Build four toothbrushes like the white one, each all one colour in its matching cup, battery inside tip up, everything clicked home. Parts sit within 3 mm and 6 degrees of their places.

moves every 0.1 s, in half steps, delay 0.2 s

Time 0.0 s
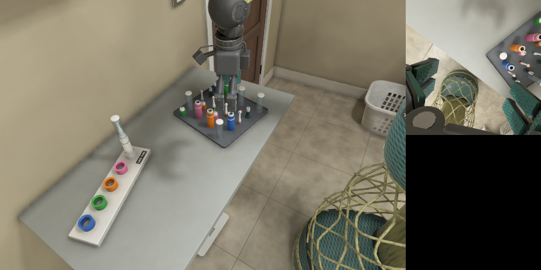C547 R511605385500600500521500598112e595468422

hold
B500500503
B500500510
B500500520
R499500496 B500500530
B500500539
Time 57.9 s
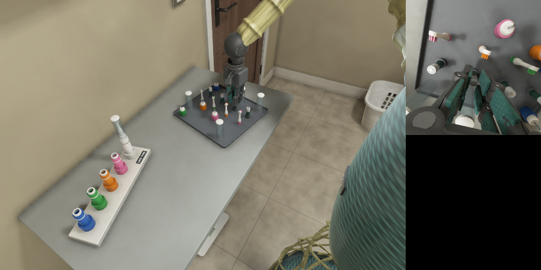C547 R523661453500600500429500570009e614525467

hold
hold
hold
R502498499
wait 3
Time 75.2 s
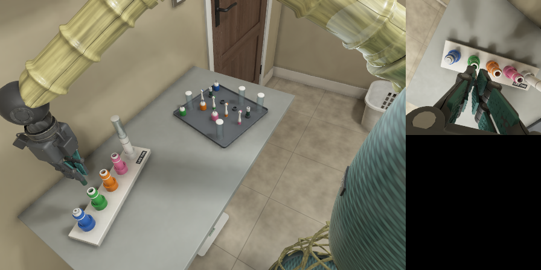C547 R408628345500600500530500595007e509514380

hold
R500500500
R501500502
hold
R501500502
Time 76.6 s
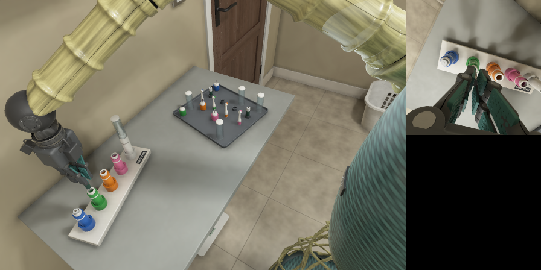C547 R408635346500600500530500595007e508517380

R500534500
R499542498
R500540500e489524505
R500528500
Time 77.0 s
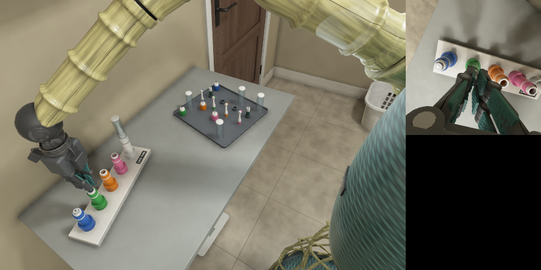C547 R408643345500600500530500595007e506521379

R501514502
hold
hold
R500500500500500500516
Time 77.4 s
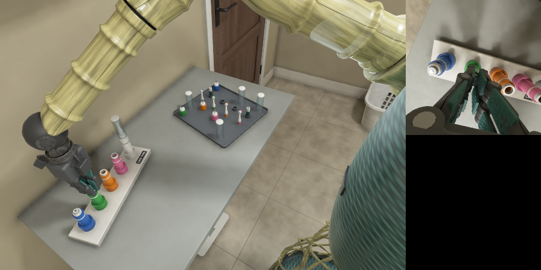C547 R408648346500600500530500595007e504525380

hold
hold
hold
hold
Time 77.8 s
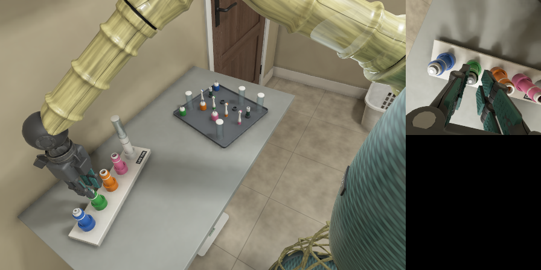C547 R408648346500600500530500595024e504525380

hold
hold
hold
R502484499
R506468501
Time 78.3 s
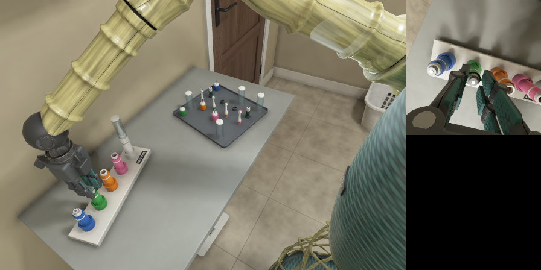C547 R408648346500600500530500595024e504525380

R521452515500498500500
R542446530500496500500
R564456547500494500500e550440551
R579472559500492500500
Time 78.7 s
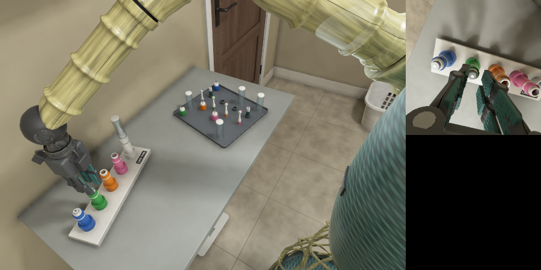C547 R410642347500600500530500595024e507520381

R587488564499492498500
R587498564499492498500
R588502563499492498500e556466560
R589504565499492498500e558470560
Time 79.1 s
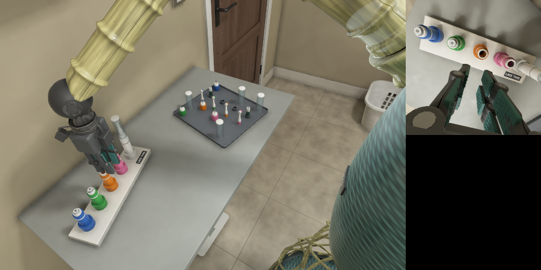C547 R425636359499600500525500597024e518507392

R588506566502492499500e558472556
R588506566502492499500
R587504564501492497500
R587506564499492498500
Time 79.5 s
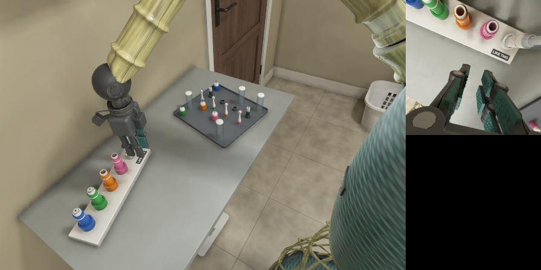C547 R444636373499600500519500598024e531500405

R587506564499492498500e563482553
R589506565501492497500e565484552
R587504564502492499500e567484548
R586504562500492500500e569488547
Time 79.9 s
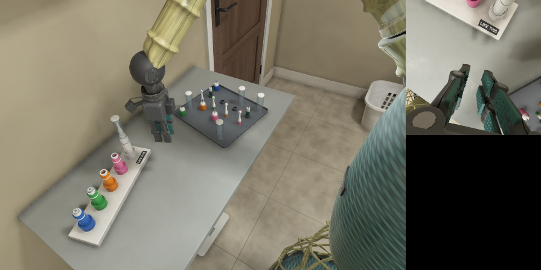C547 R463638387500600499513501599024e545495416

R587506564500492500500e571490546
R587506564502492499500e572492545
R587506564501492497500e576494543
R587506564501492497500e577496542
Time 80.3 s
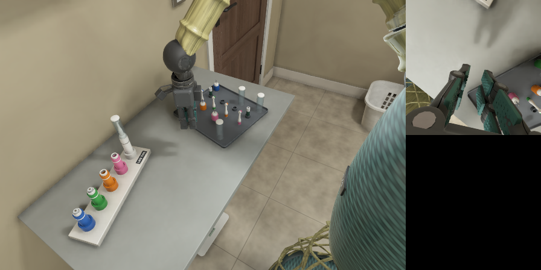C547 R482639401499600499507501600024e560492426

R587506564502492499500e582498541
R586504562502492499500
R587506564501492497500
R587506564502492499500
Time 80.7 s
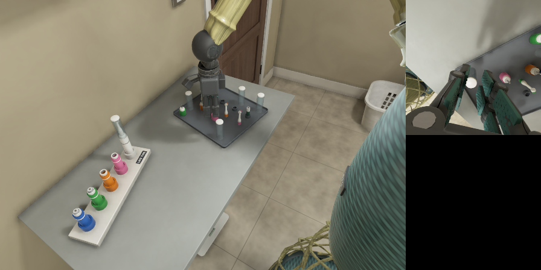C547 R501640415499600500501500600024e578491436

R585506565500492500500e595510535
R584506563500492500500e597516534
R580514561502492499500e583516528
R570520553502492499500e565516521
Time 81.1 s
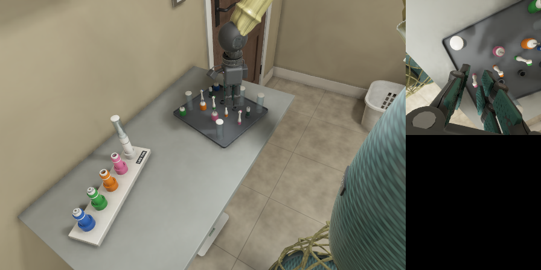C547 R519641429499600499494500600024e598492444

R545524535e534514514
R523522519501498497500e507510507
R507514507e492504503
R502504503e496500500
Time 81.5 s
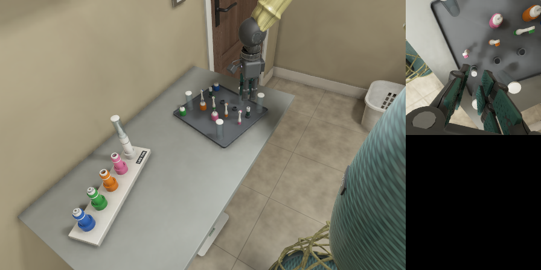C547 R534645440499600499489501599024e613496449

Re497498499
hold
hold
hold
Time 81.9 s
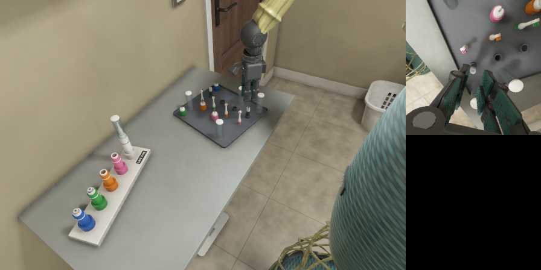C547 R536647441500600499489501599024e613497450

R498498497
R498498497
hold
hold
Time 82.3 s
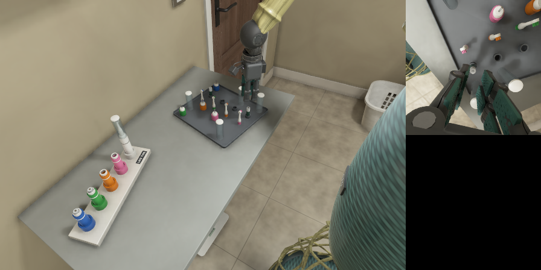C547 R535647441500600499489501599024e612497450

hold
R501510497
R501524497
R501544497e463516509
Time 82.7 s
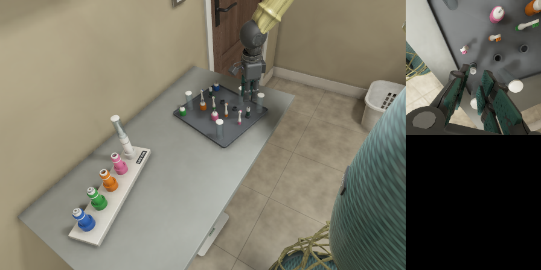C547 R535647441500600499489501599024e612497450

R500556500e454522512
R500550500e457522510
R500536500e469516507
R499520498503500501500e482510504
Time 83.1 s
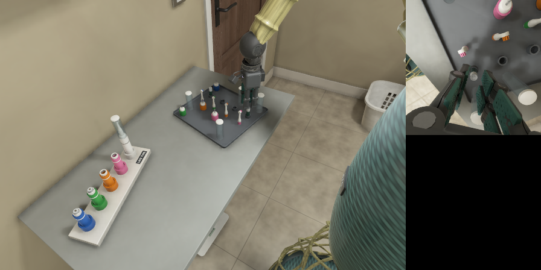C547 R535657441500600499489501599024e605500451

R501508497e489504502
Re497500499
R500500500
R500500500
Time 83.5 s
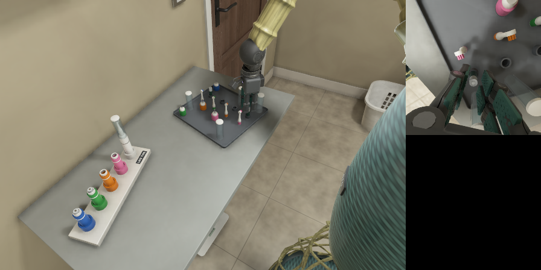C547 R535661440500600500489500599024e600502452

R500500500500500500476
hold
hold
hold
hold
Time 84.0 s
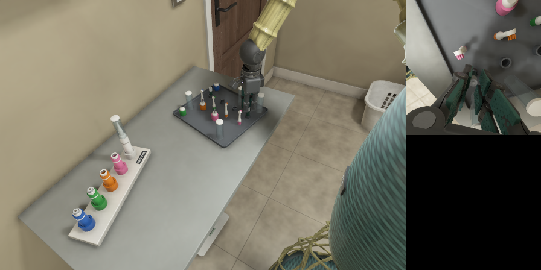C547 R535661441500600500489500599009e600502452

hold
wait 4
R502498499
hold
hold
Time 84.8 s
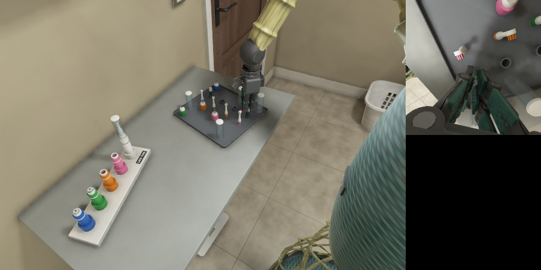C547 R535661441500600500489500599008e600502452

hold
R499484498
R499466498
R501440497
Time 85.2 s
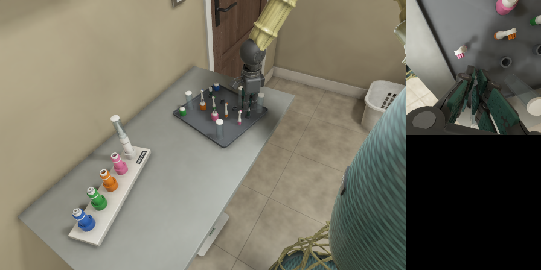C547 R536661441500600500489500599008e600502452

R497422495e563472484
R480416487500502500500
R460424473499504498500
R437440459499506498500
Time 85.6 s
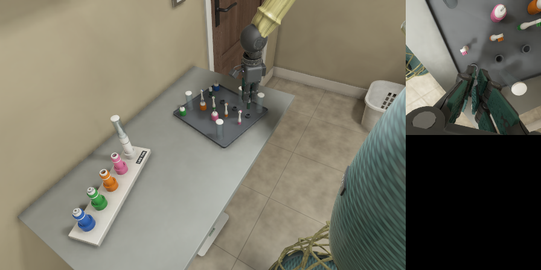C547 R535647440500600501489499599008e609497450

R421458448500508500500e443480476
R411472444500508500500
R411480444498508501500
R410486442498510501500
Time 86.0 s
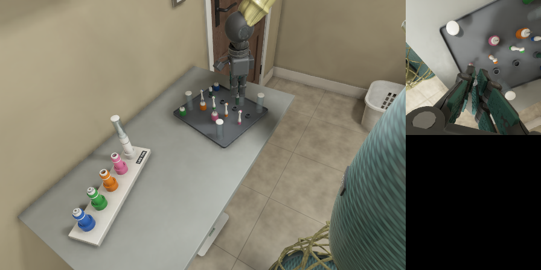C547 R521636431500600501494499600008e605491444

R407488440499510503500e416498470
R407488440499508503500
R409490441498508501500
R410490443498508501500e419504463
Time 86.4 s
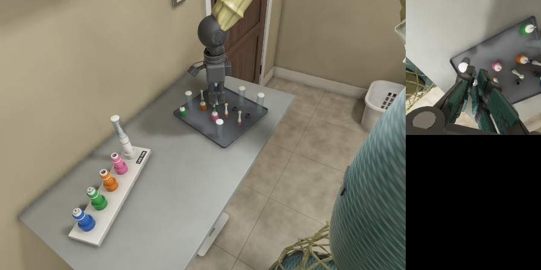C547 R501633418501600500501500600008e586488436

R408490442501510502500e423506463
R409488444501510502500e426508461
R409490444498508501500
R410490443498508501500
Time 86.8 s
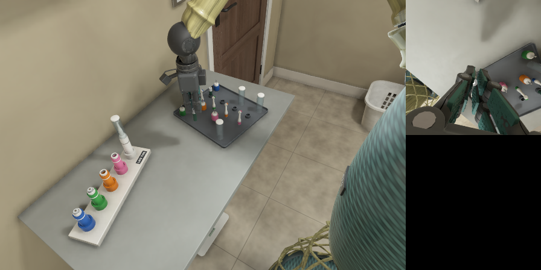C547 R482630405501600501508499600008e568489428

R409490441501510502500
R408488439501510502500e432516455
R408488442498510501500e435522460
R410490445498508501500e436522457
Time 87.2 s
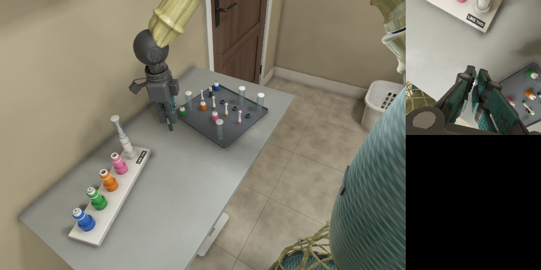C547 R462628393501600501514499599008e552491418

R410488442501508502500e437522452
R409488441501508502500
R409488441501510502500
R409490444499510503500
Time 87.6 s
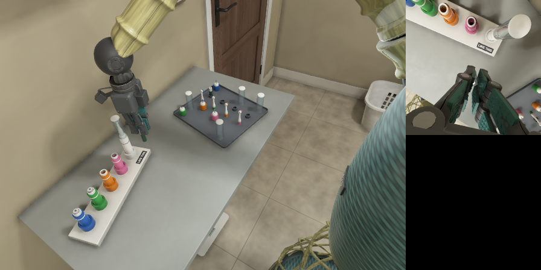C547 R442626380501600500521500598008e538496408

R410494443499508503500
R415500447500508500500e443542453
R425506450500508500500
R447514467
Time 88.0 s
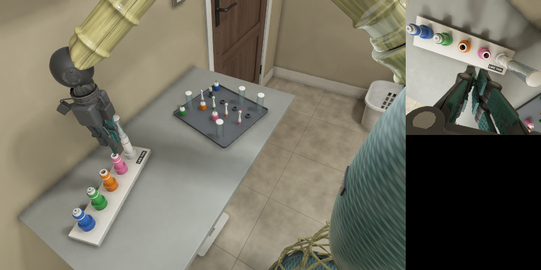C547 R423624368500600500527500596008e524502396

R471520483499502503500
R490514495
hold
hold
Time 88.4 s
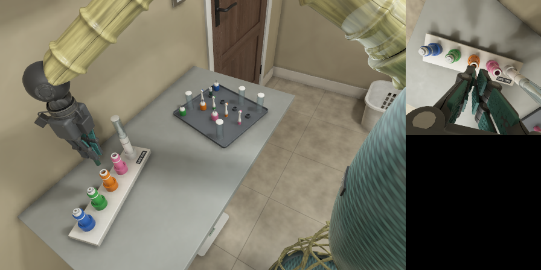C547 R413628361500600500530500595008e515510389

hold
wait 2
R501500502
hold
R501500502
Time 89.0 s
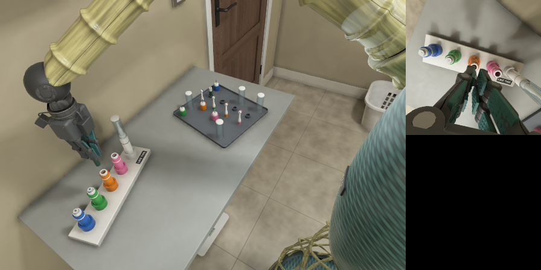C547 R413628361500600500530500595008e515511389

hold
hold
R500514500
R500530500
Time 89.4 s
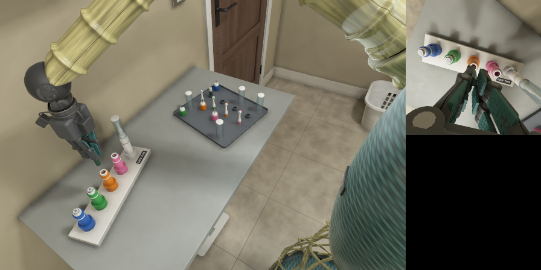C547 R413628362500600500530500595008e515511389

R500542500
R500544500
R501536497
R502528499e492516503
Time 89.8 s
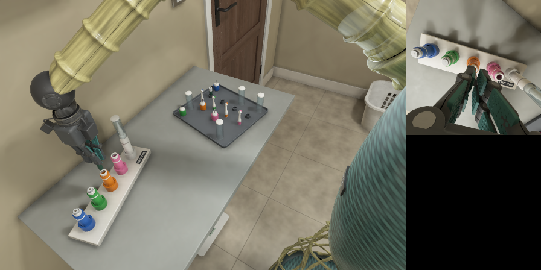C547 R413636362500600500530500595008e512514389

R500534500e489520502
R500544500e487524501
R500540500e487520498
R500528500e490516499
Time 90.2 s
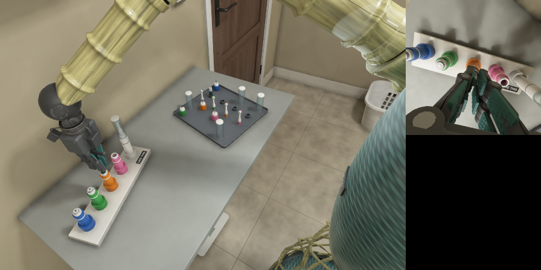C547 R413642362500600500530500595008e511517389

R502514499e494508499
Re497502499
hold
hold
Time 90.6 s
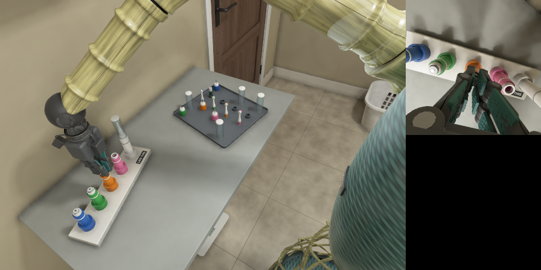C547 R413648362500600500530500595008e509521389

hold
hold
R500498500500500500516
hold
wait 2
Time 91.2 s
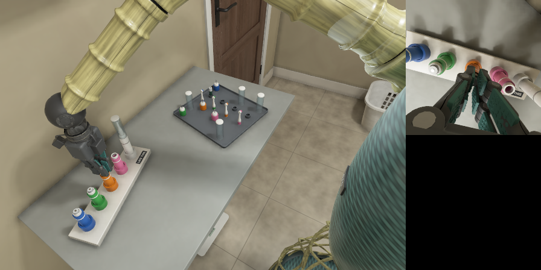C547 R413648362500600500530500595008e509521389

hold
hold
R499484498
R499464498
R500436500
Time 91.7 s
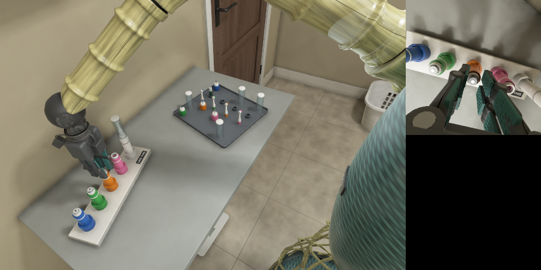C547 R413648362500600500530500595024e509521389

R502414499e528458504
R502396499e533452503
R504394502e533452503
R511410514e535454511
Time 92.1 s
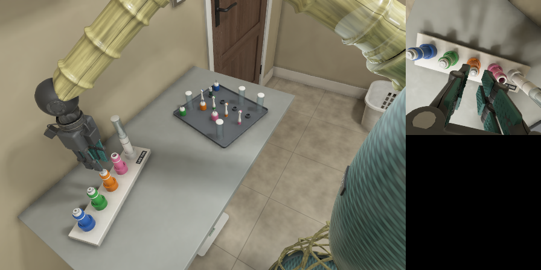C547 R413635362500600500530500595024e513514389

R523434530e537462522
R541460555500502500500e545466538
R556484576e551470553
R564504588500502500500e551476560
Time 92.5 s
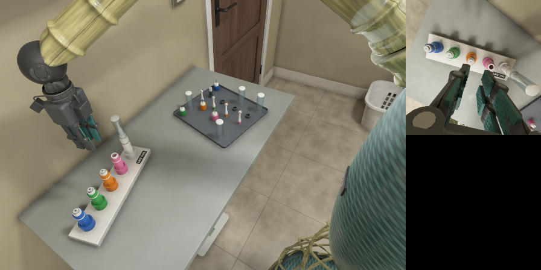C547 R415616365500600500530500595024e521504392

R566520588e548484559
R565526587499504498500e546490559
R565528587e545494557
R564526585502502499500e546496556
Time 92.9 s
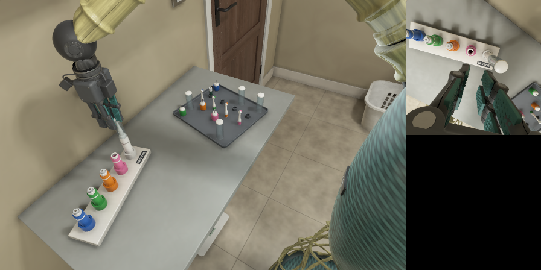C547 R428616382499600500532500595024e532498404

R565528587502502499500
R563528586
R564528585500502500500
R565528587e549504552
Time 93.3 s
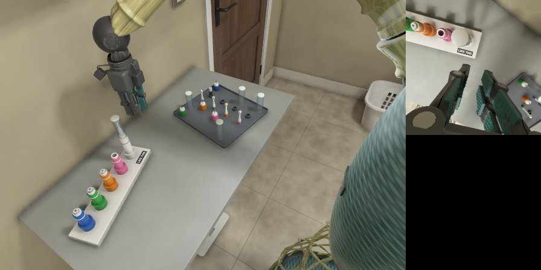C547 R442622401500600500534500594024e543497416

R565528587501502497500e550508554
R565528587501504497500e548510550
R564528585e551510548
R564528585500502500500
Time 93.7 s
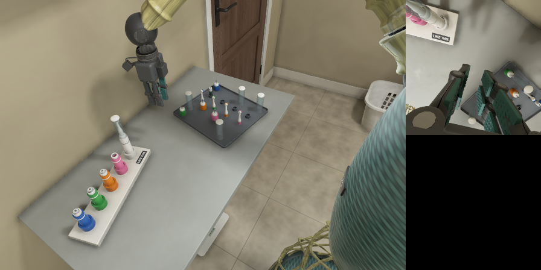C547 R456628420500600500535500594024e553498428

R564528585
R563528586502502499500
R564528585502502499500e552518543
R564528585500502500500e557522547
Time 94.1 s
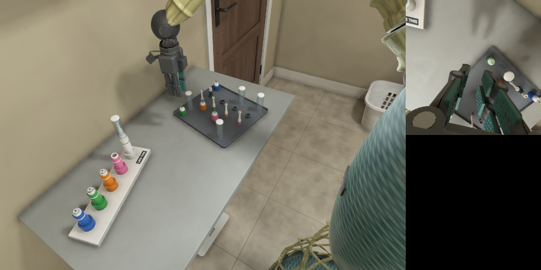C547 R470634439500600499537501593024e565501438

R565528587500502500500e555522544
R563528586502504499500e552522538
R561530584
R557534577
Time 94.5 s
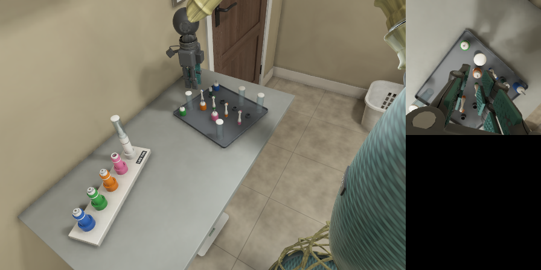C547 R484640458500600499538501592024e577505448

R552538569500502500500
R536536546
R517530524
R506516506
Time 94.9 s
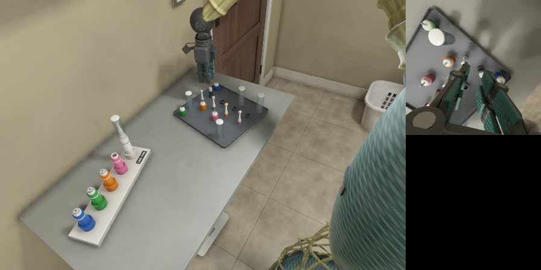C547 R497648475500600499540500592024e586511455

Re499504503
hold
hold
hold
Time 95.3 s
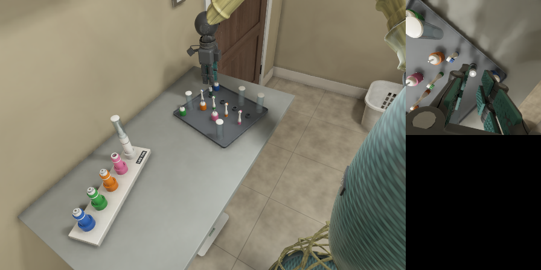C547 R499652478500600500540500592024e587514457

hold
hold
R500498496
hold
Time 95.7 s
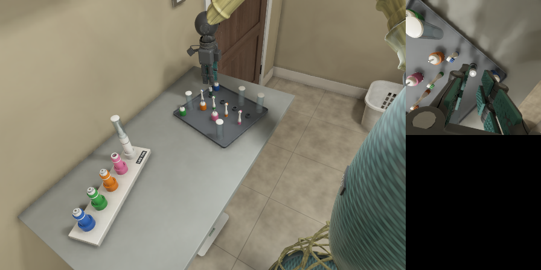C547 R499652479500600500540500592024e587514457

hold
hold
R499514498
R497528499
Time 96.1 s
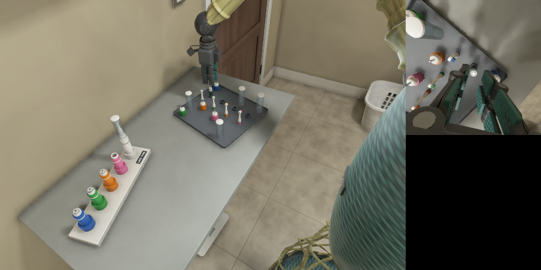C547 R499652478500600500540500592024e587513457

R497540499
R499540498
R502528499e490516506
R500512500e498508504
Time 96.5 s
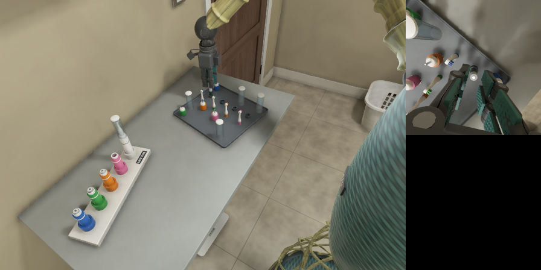C547 R499657478500600500540500592024e584516458

Re501504502
R499500498
hold
R501498497500500500476
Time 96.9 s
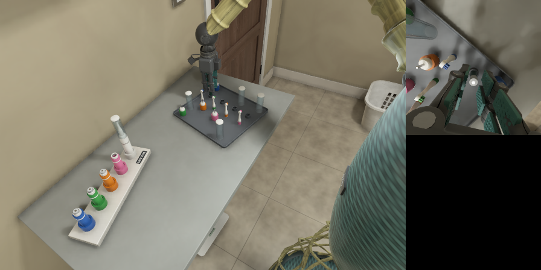C547 R499661478500600500540500592024e582518459

hold
R500498500
R500500500
hold
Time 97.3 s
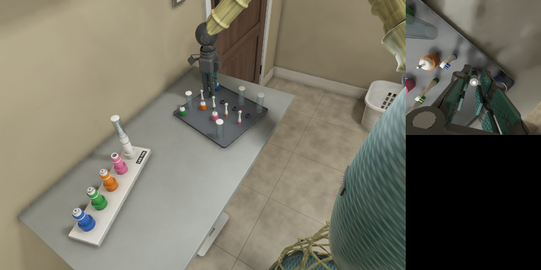C547 R499661478500600500540500592009e583518459

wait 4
R502500499
hold
hold
hold
